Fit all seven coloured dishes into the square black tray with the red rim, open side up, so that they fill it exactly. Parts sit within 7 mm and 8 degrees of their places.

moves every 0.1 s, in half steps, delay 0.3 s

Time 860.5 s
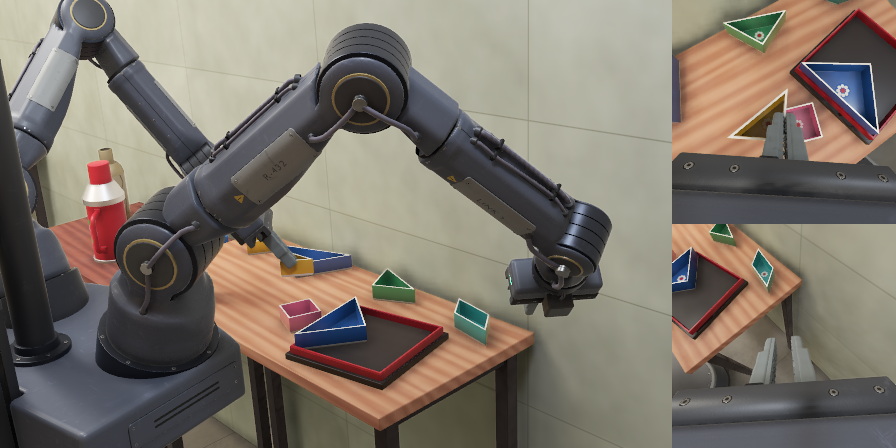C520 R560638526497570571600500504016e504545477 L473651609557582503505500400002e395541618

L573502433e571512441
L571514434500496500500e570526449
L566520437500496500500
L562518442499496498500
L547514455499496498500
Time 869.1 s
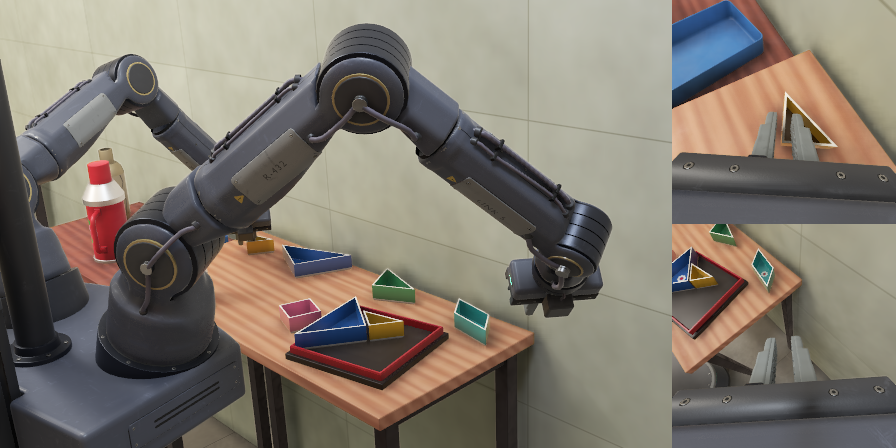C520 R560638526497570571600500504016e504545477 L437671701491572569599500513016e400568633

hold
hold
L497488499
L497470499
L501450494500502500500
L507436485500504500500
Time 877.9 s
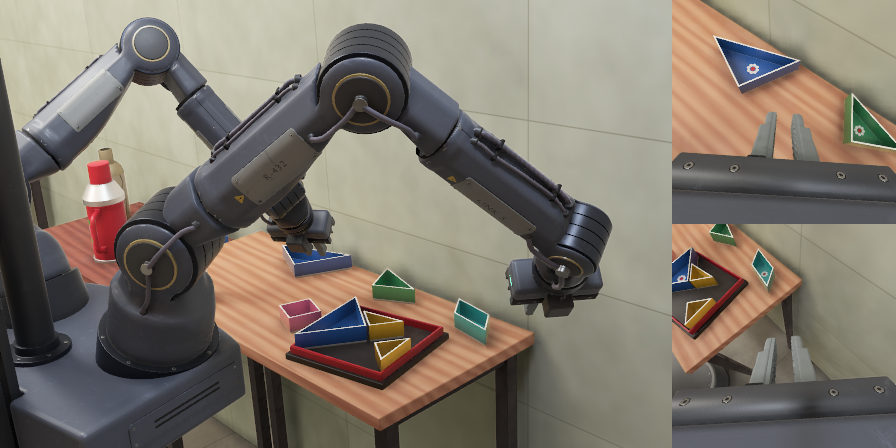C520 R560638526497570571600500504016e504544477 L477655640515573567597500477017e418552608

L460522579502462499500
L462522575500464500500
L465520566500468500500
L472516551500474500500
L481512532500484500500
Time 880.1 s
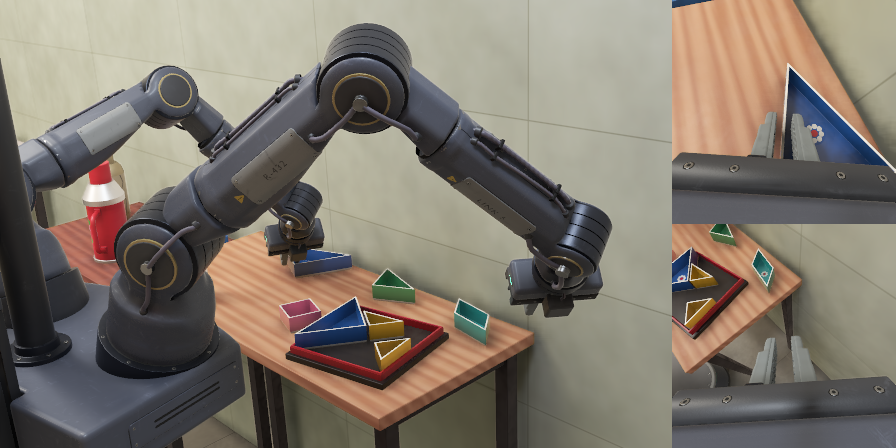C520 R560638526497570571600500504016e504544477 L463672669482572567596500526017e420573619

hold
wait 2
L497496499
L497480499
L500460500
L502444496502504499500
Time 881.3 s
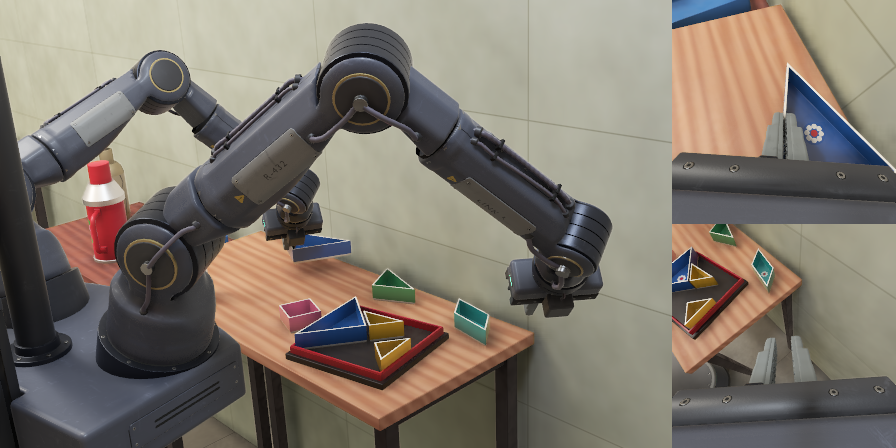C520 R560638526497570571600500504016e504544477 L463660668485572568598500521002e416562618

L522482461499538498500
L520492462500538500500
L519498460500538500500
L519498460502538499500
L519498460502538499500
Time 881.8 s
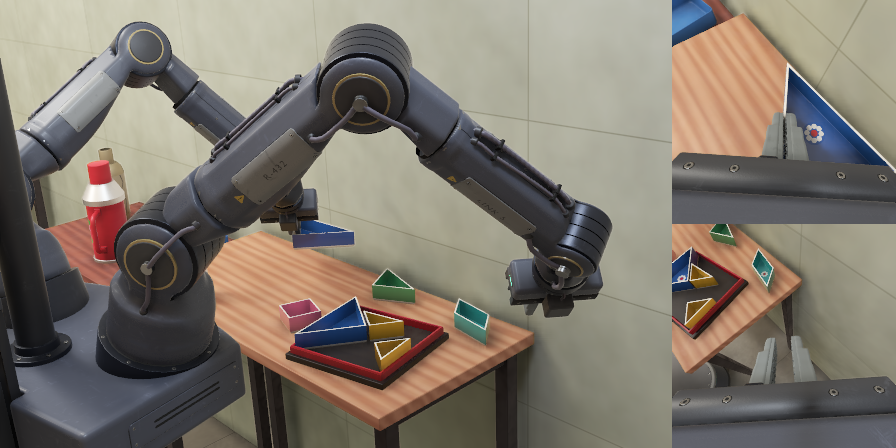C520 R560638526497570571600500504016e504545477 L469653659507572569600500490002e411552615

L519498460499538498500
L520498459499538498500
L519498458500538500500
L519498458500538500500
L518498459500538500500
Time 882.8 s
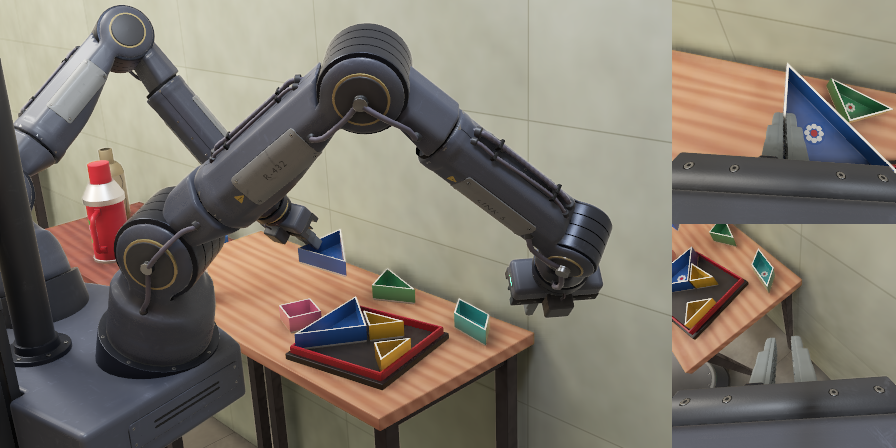C520 R560638526497570571600500504016e504545477 L480653637550572548569500428002e405546616

L517498454499538498500
L515498455499538498500
L515498455500538500500
L515498455500538500500
L516498453499540498500
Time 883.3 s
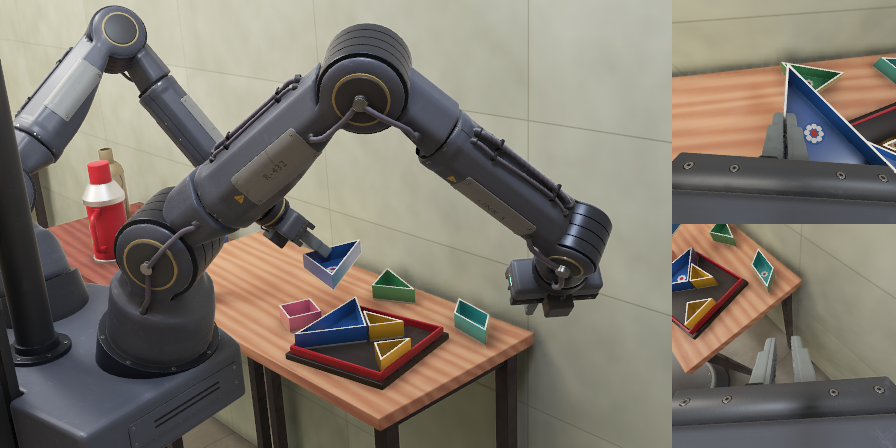C520 R560638526497570571600500504016e504545477 L485653625564572527539500408002e401548620

L514498454499540498500
L513496455500538500500
L513496455500538500500
L511498453499538498500
L513498455499538498500
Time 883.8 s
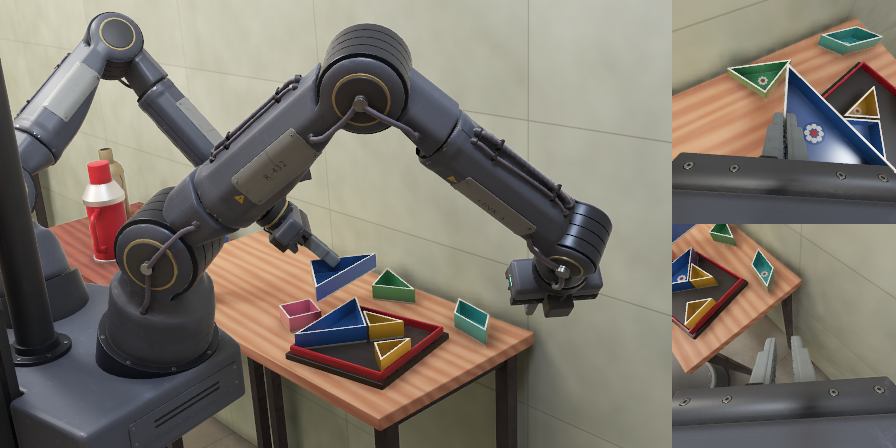C520 R560638526497570571600500504016e504545477 L489653613569572503505500400002e399551624

L511498453500540500500
L513498455500540500500
L510498454498538501500
L510496454499538498500
L510496454499538498500
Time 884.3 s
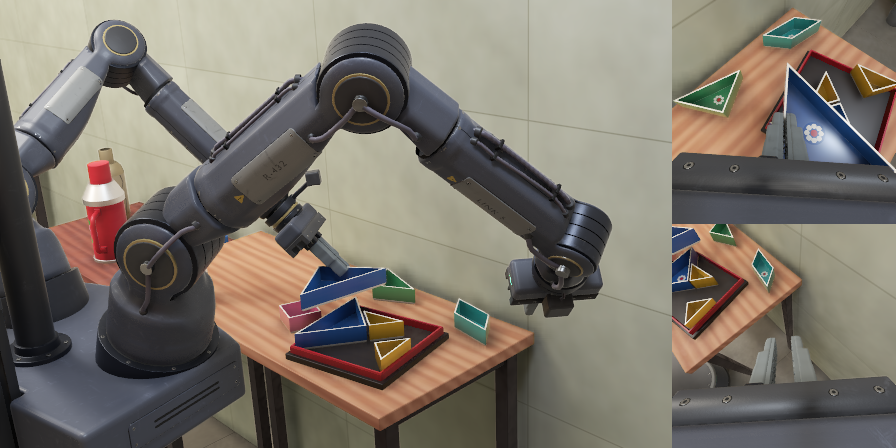C520 R560638526497570571600500504016e504545477 L493653601566573479469500405002e401555625

L509498457500538500500e520526501
L510498454500538500500
L508498455500538500500
L508496455497540499500
L508496458498538501500
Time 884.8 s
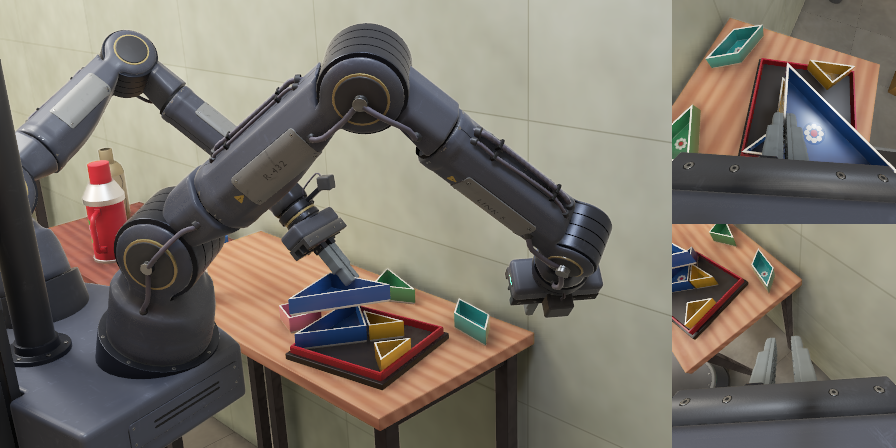C520 R560638526497570571600500504016e504545477 L496653589554573458438500422002e406560625

L508498458500538500500
L506498457500538500500
L506498457499538498500
L508504458499538498500
L506510459500538500500
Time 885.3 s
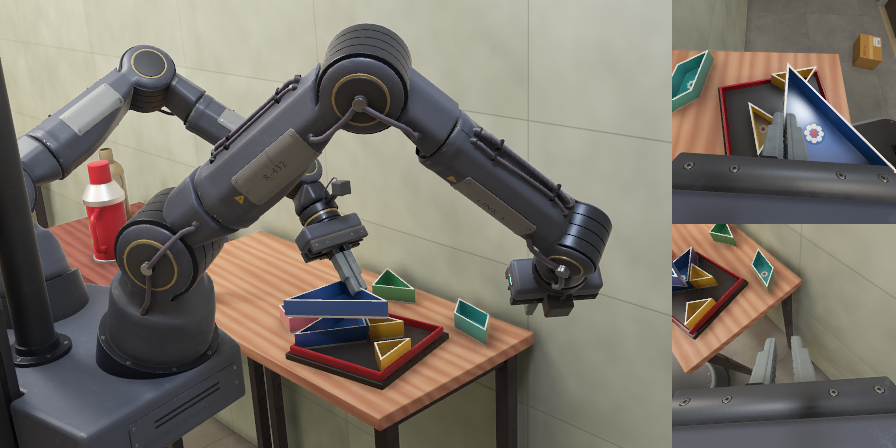C520 R560638526497570571600500504016e504545477 L499653578536573441414500448002e414567622

L505516462500534500500
L504514471500528500500
L502512479500520500500
L501508487500512500500
hold
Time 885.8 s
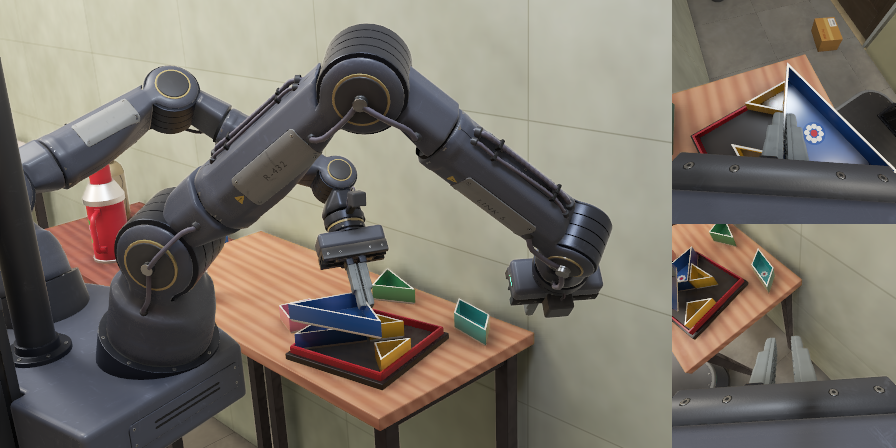C520 R560638526497570571600500504016e504545477 L501656568514572432402500479002e425576615

L497500499
L497498499500500500500
hold
L497498499
L497504502
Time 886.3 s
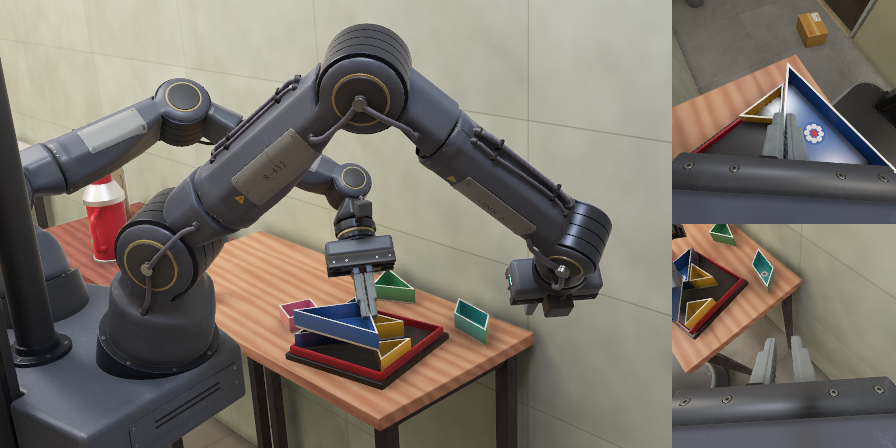C520 R560638526497570571600500504016e504544477 L502658565509572432401500487002e427578613

L498512504499500498500
L499522503
L498530501
L497532499
L497528499
L497522499
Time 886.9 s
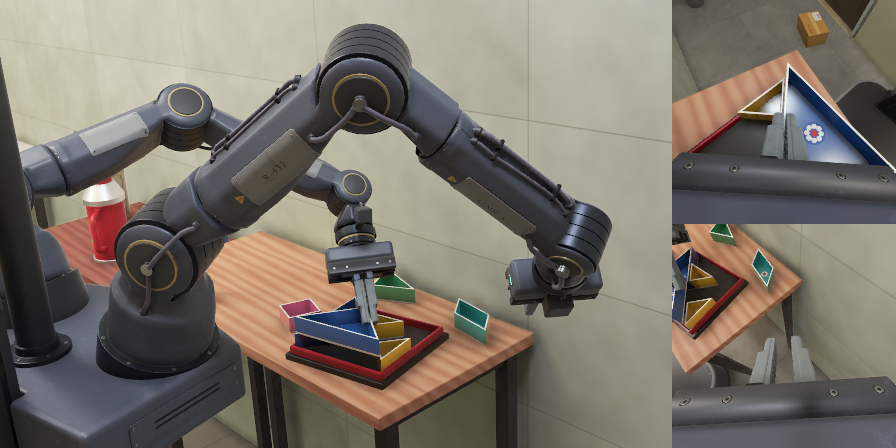C520 R560638526497570571600500504016e504545477 L502663566509572431401501487002e428582613

L497516499
L498508501
L497504499
hold
L497500499
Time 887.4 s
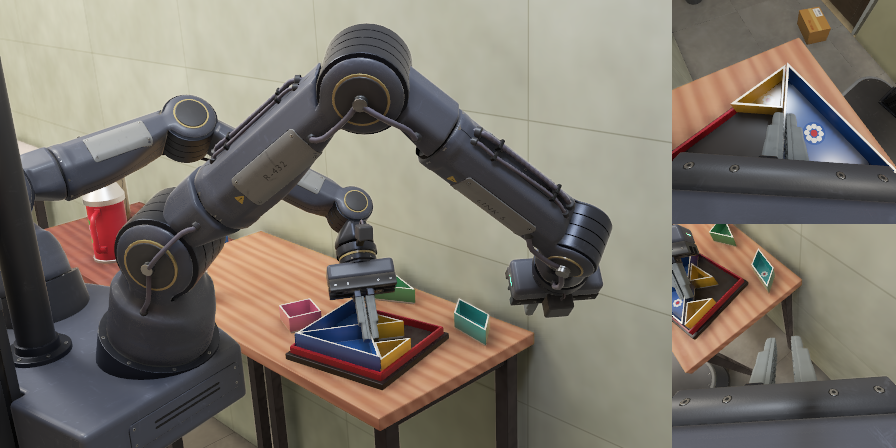C520 R560638526497570571600500504016e504545477 L502668566510572431401501487002e429586613

hold
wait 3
L497498499500498500514
hold
L497498499499500498500
hold
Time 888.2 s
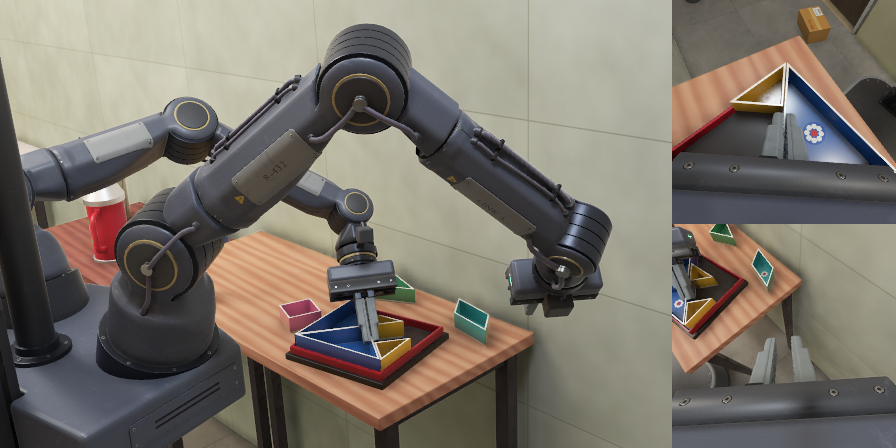C520 R560638526497570571600500504016e504545477 L502669566510572431401500487002e429586612

hold
hold
R493498505 L497486499
R486498512 L497466499
R472500527500496500500 L494452502500498500500
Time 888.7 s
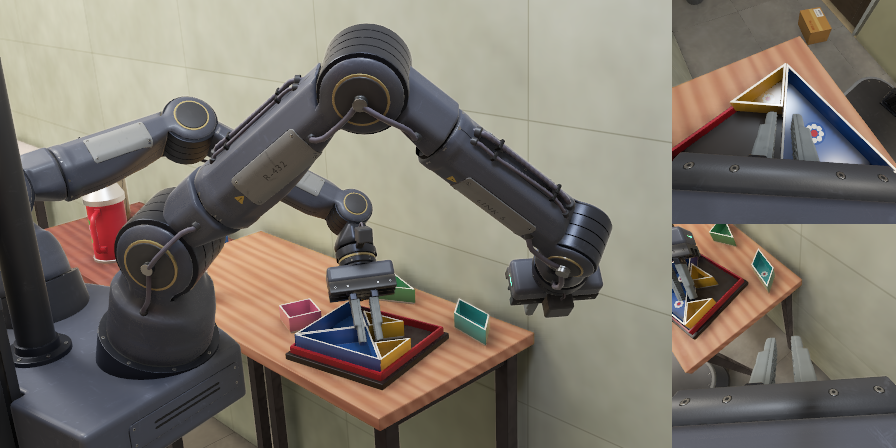C520 R560638526497570571600500504016e504545477 L502669566510572431401501487016e428586613

R456504542499494498500 L487450509500496500500
R438508558499494498500e490486507 L472456519500490500500e464460529
R425512571497492499500e490484510 L457462532500480500500
R420514577497492499500 L441474545500474500500
R418516581497490499500 L431488555500470500500
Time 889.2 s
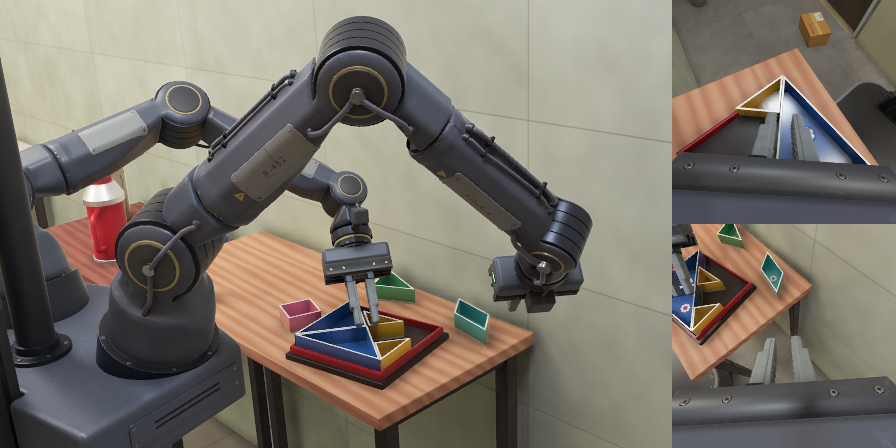C520 R552640535495571571600500507016e502542478 L499659568512572432401501483016e424577616

R420518577497492499500 L426496558498466501500
R416518580499492498500 L421498562498464501500
R420518577499492498500 L423498561500466500500
R418520579497490499500 L421498562500466500500
R421522576497490499500 L423500561500466500500
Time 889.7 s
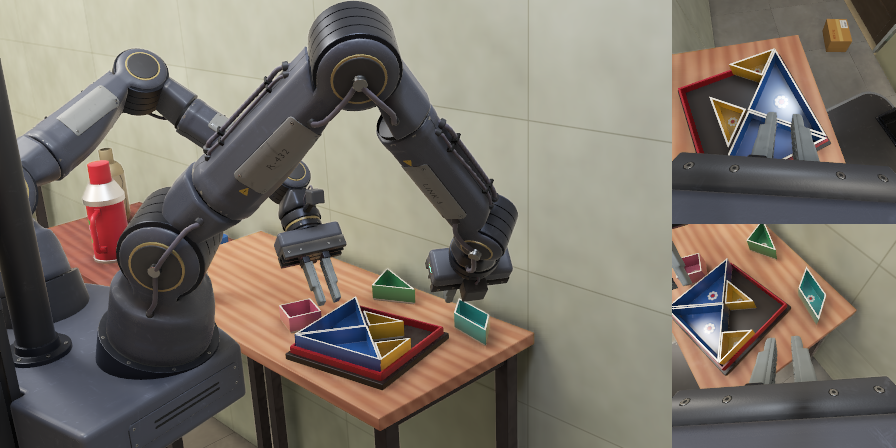C520 R528645558489572568599500516016e502539484 L480655583533572439412500453016e403565630

R418524579499490498500 L421500562500466500500
R420522577499492498500 L423498561500466500500e401488522
R418522579498492501500 L422496563500466500500
R418524579498492501500 L421486565500466500500
R419526580499490498500 L420466563500466500500
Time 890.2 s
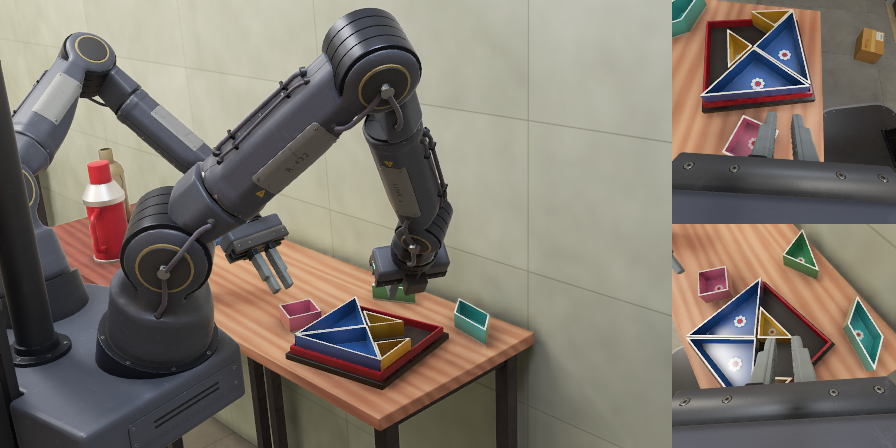C520 R510651577485574566597499524016e508544493 L462655598549572451429501430016e377558637

R420526577499490498500 L421452562499466498500
R421524576497492499500 L421450562499466498500
R427524570497494499500 L421458562500466500500
R434520563499494498500 L421468562500466500500
R448516548499494498500 L422476563500466500500
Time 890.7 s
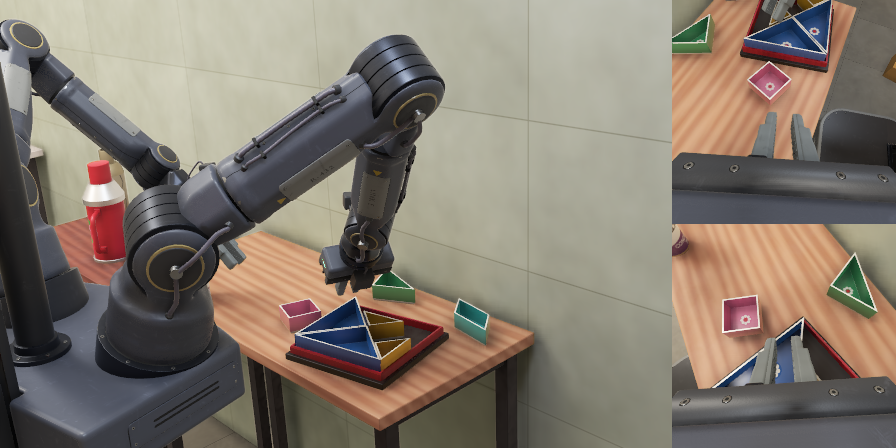C520 R486659600479575562595500532016e514554512 L439645617564571471458501409016e348549632

R467510533 L420484563498466501500
R483506517500498500500 L421492562500466500500
L421496562500466500500e438500463
L418500564500466500500e442502462
L420500563500466500500e453500464
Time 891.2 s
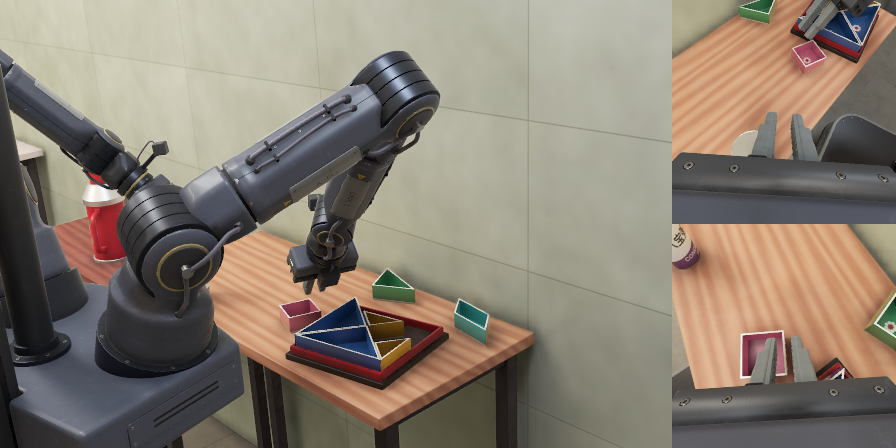C520 R477662610477576561594500535016e514560526 L420641633570571490485500401016e329541619

L424498560500466500500e464496466
L433490554502470499500e473490468
L446488542502478499500e483490473
L467490523500486500500e493492483
L482494513500492500500
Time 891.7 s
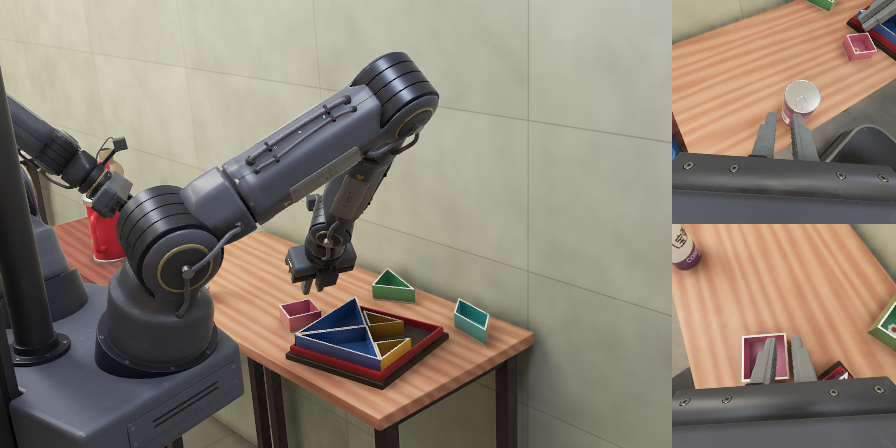C520 R476662610477576561593500536016e514561526 L399640649570571511515500401016e317540610

hold
hold
hold
hold
hold
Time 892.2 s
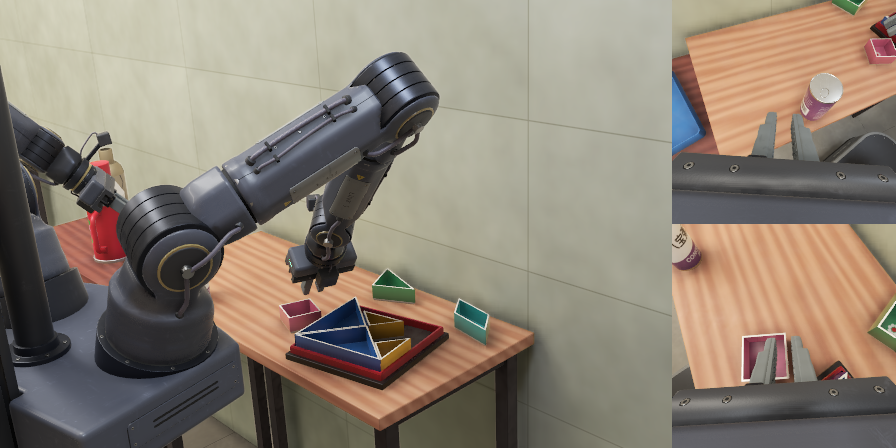C520 R477662610477576561593500536016e514561526 L394639653569571516522500402016e316539607

R501500497
L501498497
R501498497
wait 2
R502510499
R502524499
R501534497
R499536498
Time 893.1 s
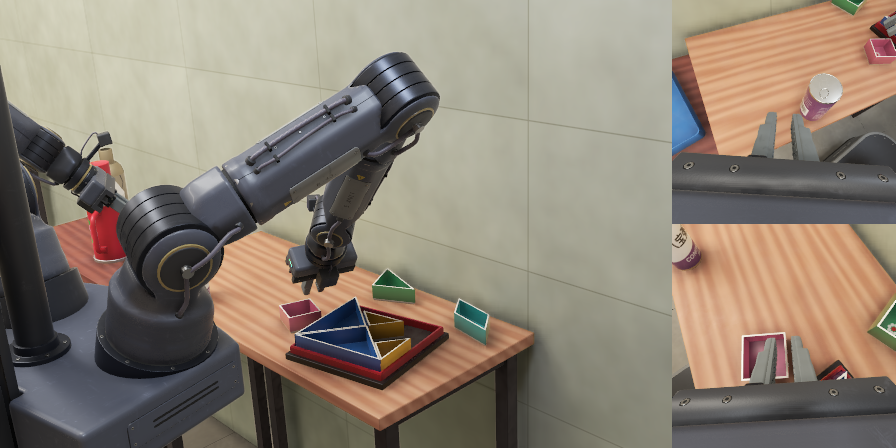C520 R477663610477576561593500536016e514561526 L394639653569571516522500402016e316539607

R499530498
R499520498
R501508497
hold
hold
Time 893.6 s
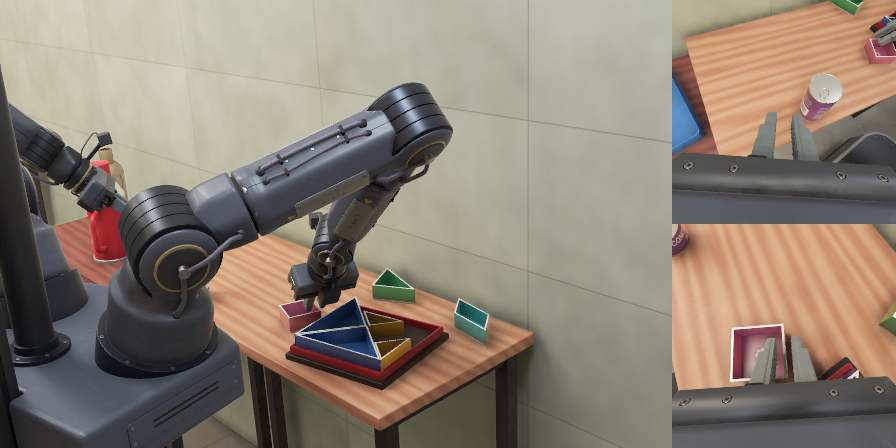C520 R477671610477576561593500536016e518571526 L395639653569571516522500402016e316539607

hold
R500498500501500502484
hold
R499500498
hold
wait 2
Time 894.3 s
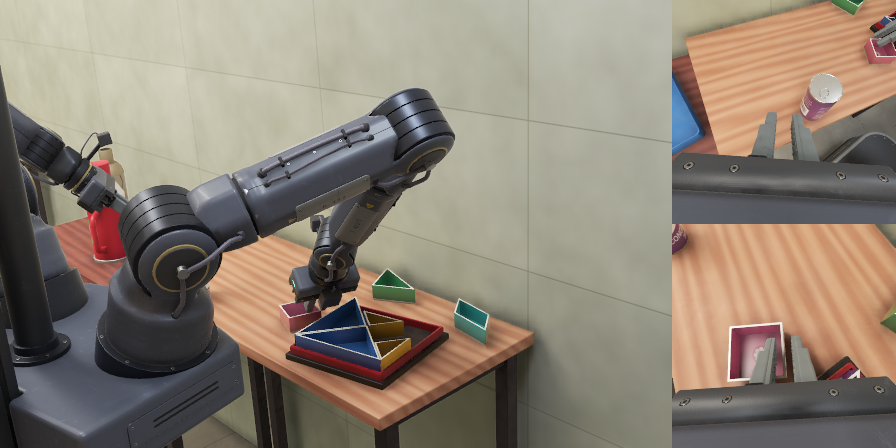C520 R477672610477576561593500536010e519572525 L395639653569571516522500402016e316539607

R499488498
R499472498
R500454500
R501442497
R503440493
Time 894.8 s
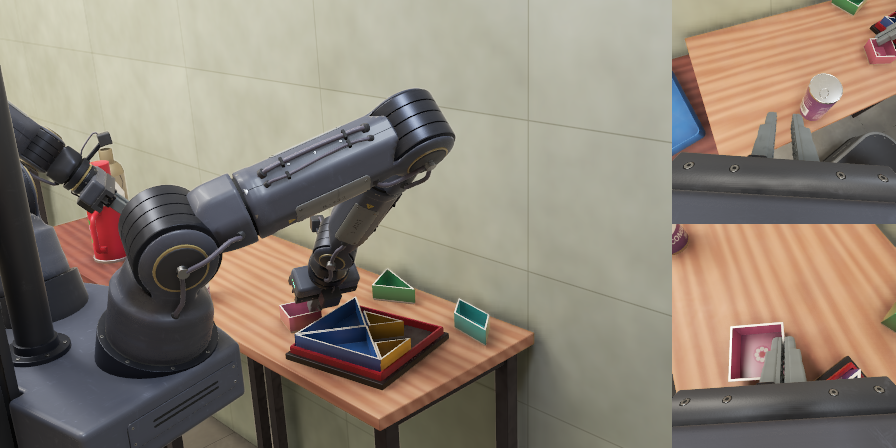C520 R477670610477576561593500536002e518569525 L395639653569571516522500402016e316539607

R509448489500502500500
R523460477500504500500
R540476463500506500500
R558486447500510500500
R568494436500512500500
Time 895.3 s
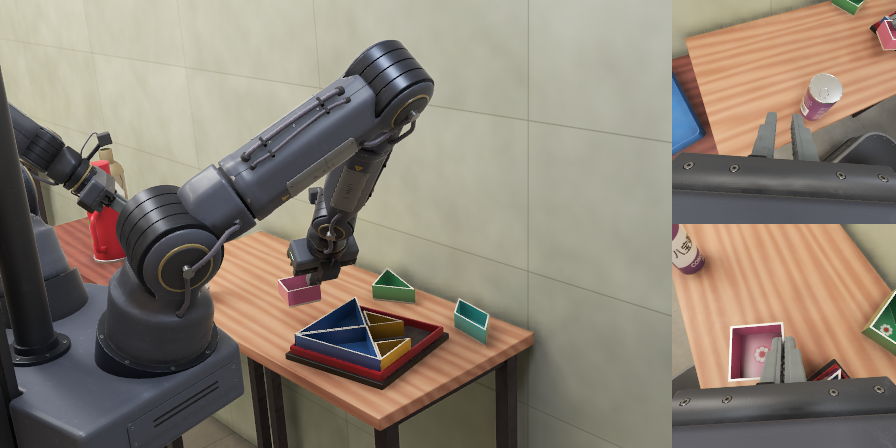C520 R478657608477576561594500535002e511553523 L394639653569571516522500402016e316539607

R573498430500512500500
R575500429500512500500
R573500430500514500500
R575500429500514500500
R571504434500512500500
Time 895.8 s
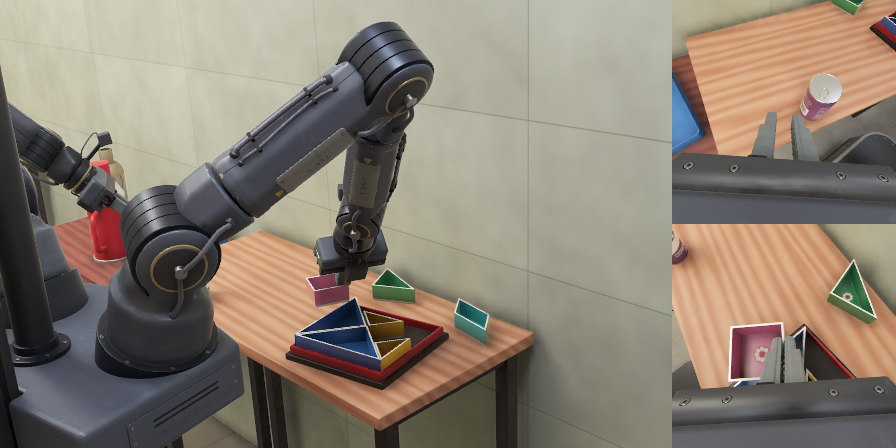C520 R495654593483576563597500526002e511548506 L395639653569571516522500402016e316539607

R562510442500510500500
R549514454500508500500e505512465
R532512468500506500500
R516506484
R505502494 L499500498
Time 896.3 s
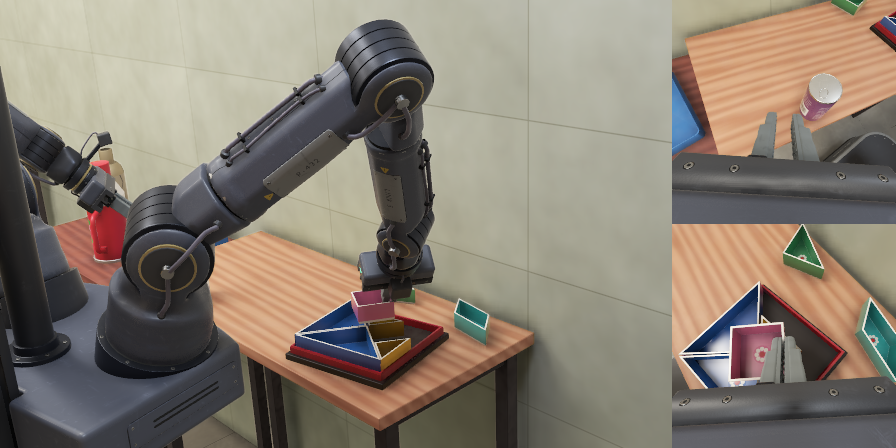C520 R513656577490576564599500515002e510548494 L395639653569571516522500402016e316539607

hold
hold
hold
hold
hold
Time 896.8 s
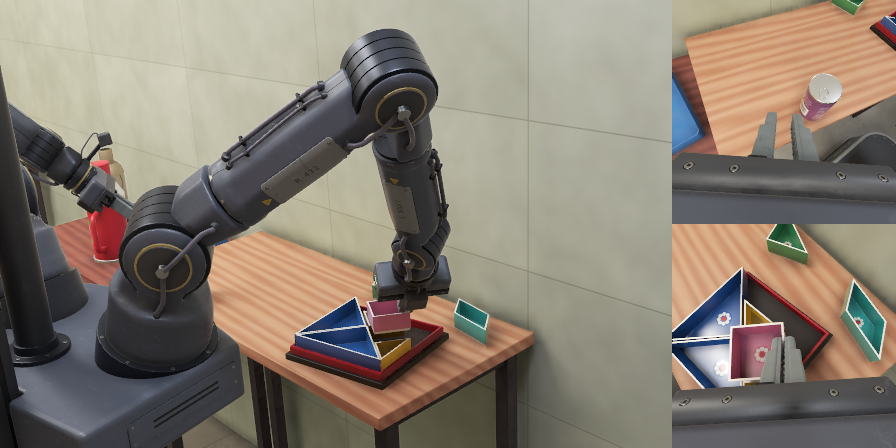C520 R516658574491576565599500513002e511549492 L395639653569571516522500402016e316540607

R497498499
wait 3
R500504500
R500512500
R499524498
R499532498
R499532498
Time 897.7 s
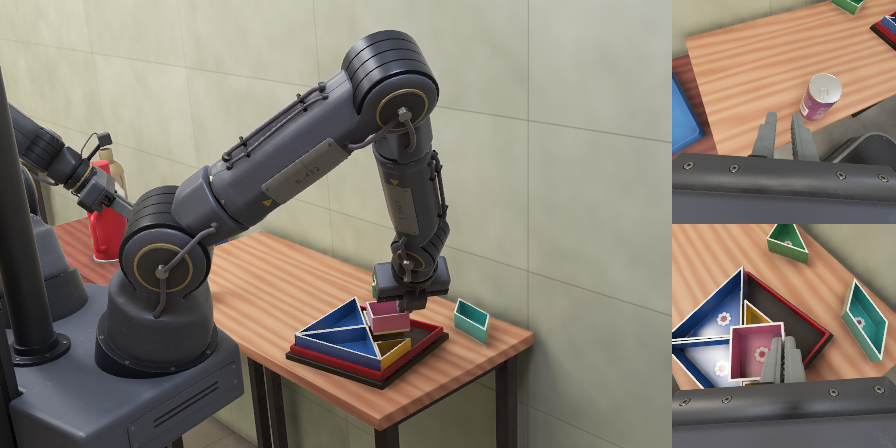C520 R516660574491576565599500513002e512550492 L395639653569571516522500402016e316540607

R501528497
R501522497
R499516498
R500510500
R497506499
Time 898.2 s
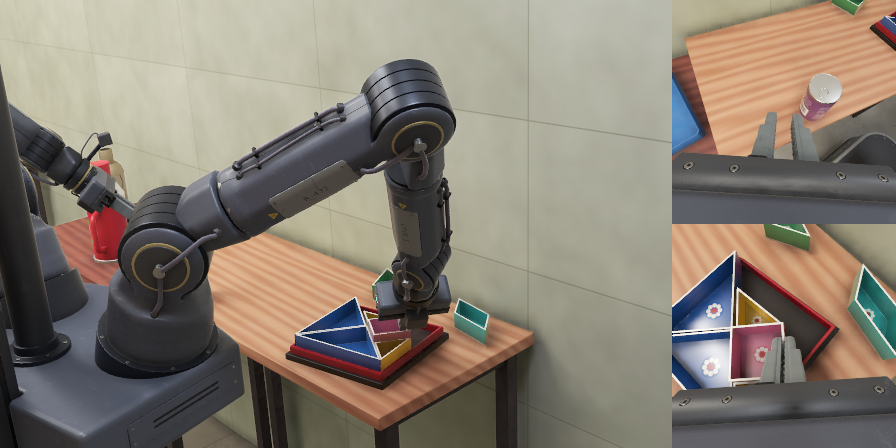C520 R516667574491576565599500513002e516559491 L395639653569571516522500402016e316540607

hold
R499498498
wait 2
R500498500500500500514
hold
R499498498
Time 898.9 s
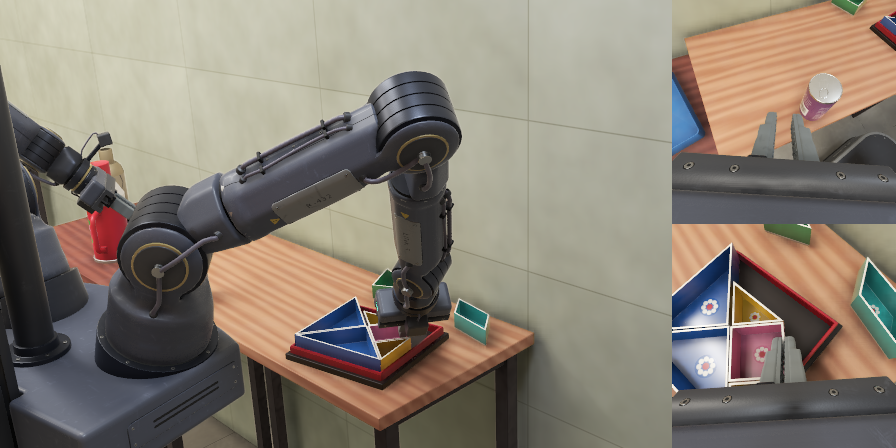C520 R516669574491576565599500513002e517561490 L395639653569571516522500402016e316540607

hold
hold
hold
R499488498
R499468498
R506454501
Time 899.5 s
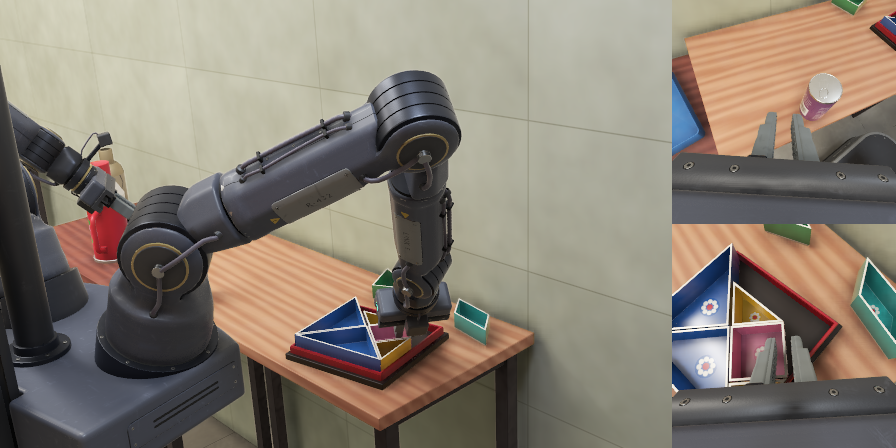C520 R516669574491576564599500513016e517560490 L395639653569571516522500402016e316540607

R515450504500504500500
R537460511497512499500
R560478517496520501500
R584494522493526500500
R603502526490532500500
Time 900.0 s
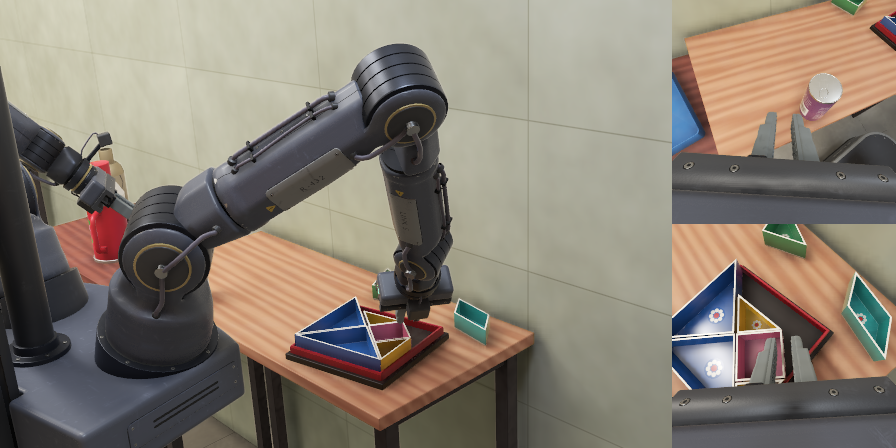C520 R519659574493576564599500511016e512550494 L395639653569571516522500402016e316540607

R604506528490534500500
R596512526493532500500
R570514517496524501500
R548512510497516499500
R527508503497508499500
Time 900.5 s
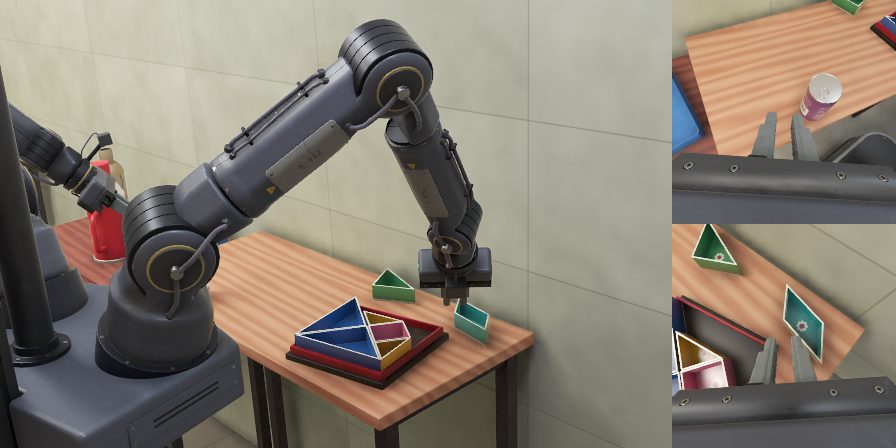C520 R542659581508581558599501485016e511549512 L395639653569571516522500402016e316540607

R510504500
hold
hold
R497510499501502497500
R497522499
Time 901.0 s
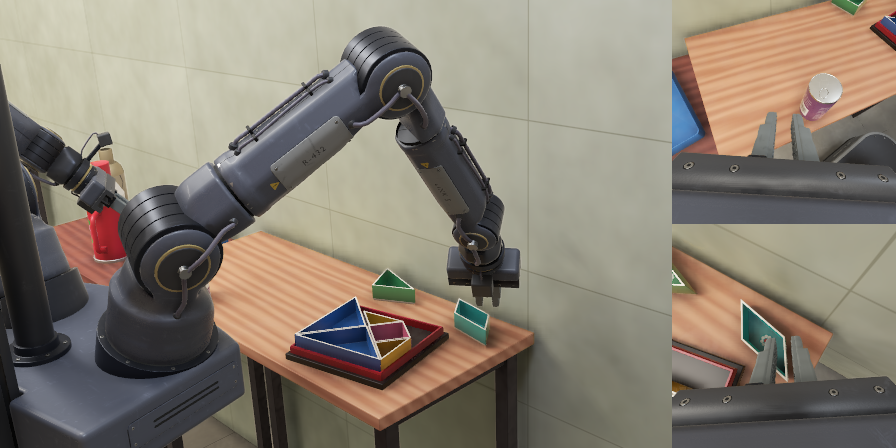C520 R552662583514582555597501475016e511551517 L395639653569571516522500402016e316540607

R496534498
R499538498
R499532498
R499520498
R499508498
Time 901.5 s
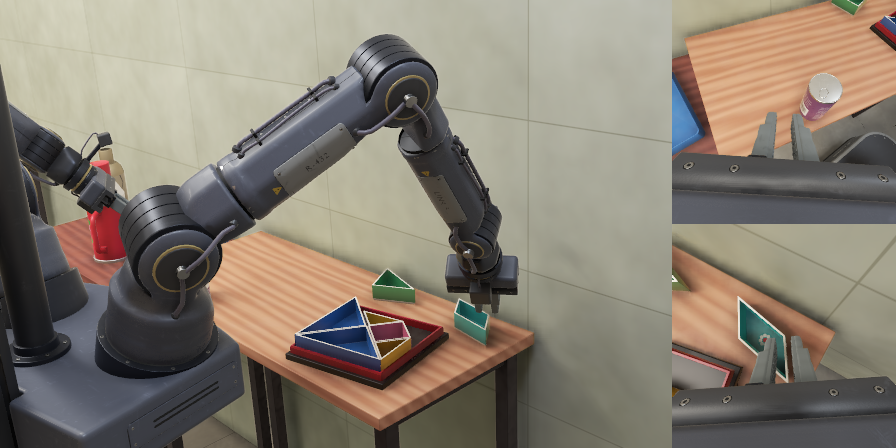C520 R551667584515582555597500474016e514556516 L395639653569571516522500402016e316540607

hold
hold
R499498498500500500484
hold
hold
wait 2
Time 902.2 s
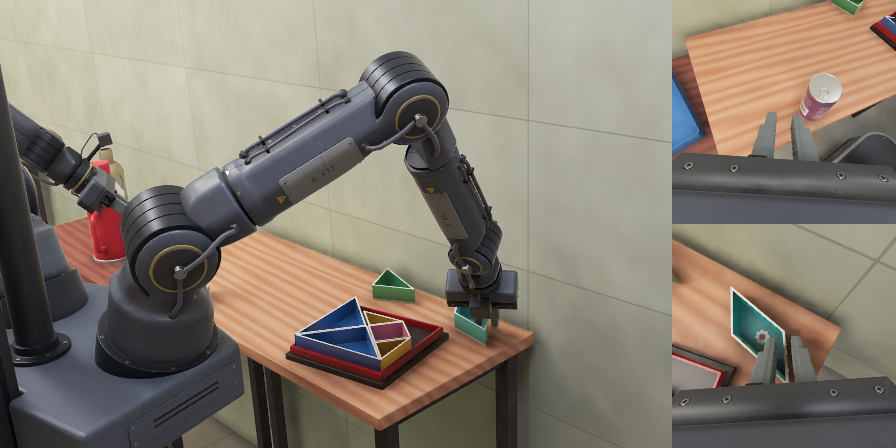C520 R551671583515582555597500474016e516559515 L395639653569571516522500402016e316540607

hold
R500490500
R500472500
R494454499
R486442500500496500500
R469442504500490500500
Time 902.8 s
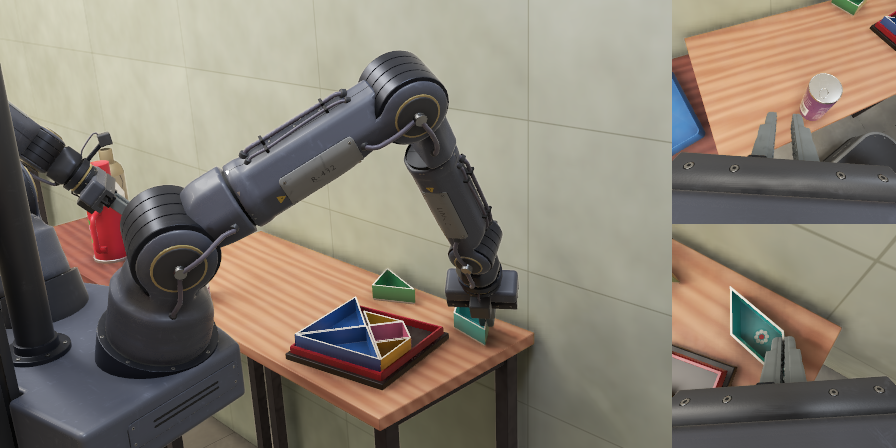C520 R551670584515582555597500474002e515556516 L395639653569571516522500402016e316540607

R452448511500486500500
R433464515500480500500
R418478518500476500500
R410490518499474503500
R410496518499472503500
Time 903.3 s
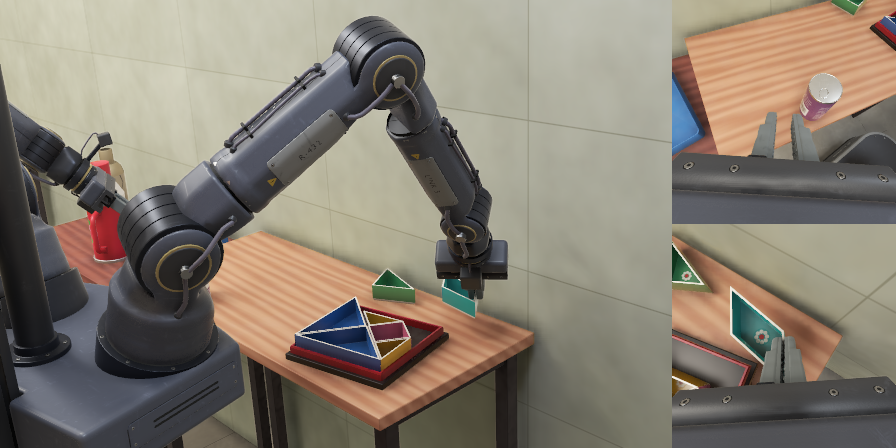C520 R542656586510582556599499484002e507545516 L395639653569571516522500402016e316540607

R413502519500474500500
R425508515500478500500
R442510511501482502500
R463510506501488502500
R480506502500494500500
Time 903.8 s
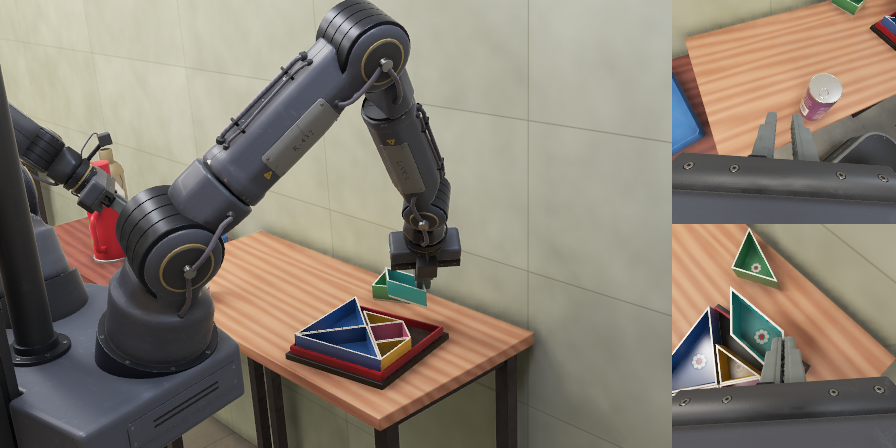C520 R521655590498583556600499505002e505542517 L395639653569571516522500402016e316540607

R493502500500498500500
hold
hold
hold
hold
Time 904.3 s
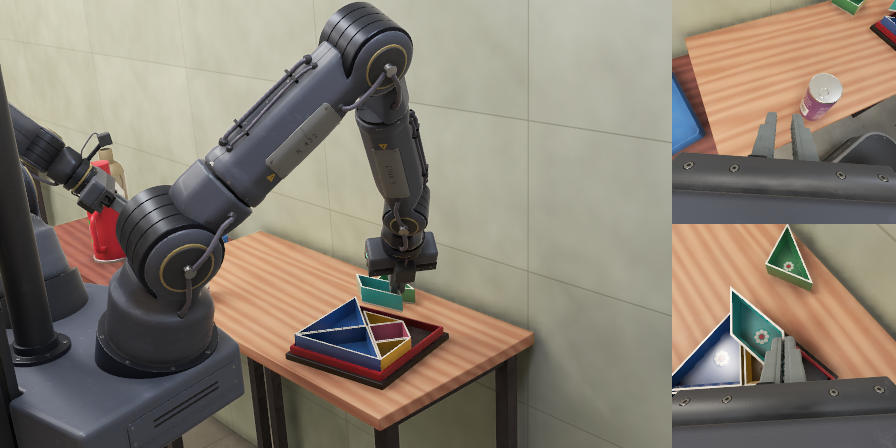C520 R514657592493582556599500513002e506543518 L395639653569571516522500402016e316540607

R501504497
R501510497503500501500
R501518497
R501522497
R497522495
R495520493
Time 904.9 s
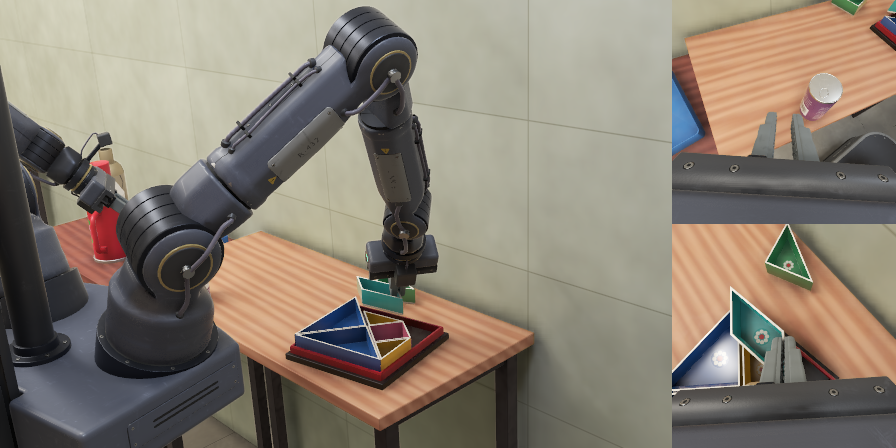C520 R514660592493582557599500513002e508546517 L395639653569571516522500402016e316540607

R495516493
R498516497
R499516498
R500514500
R499510498
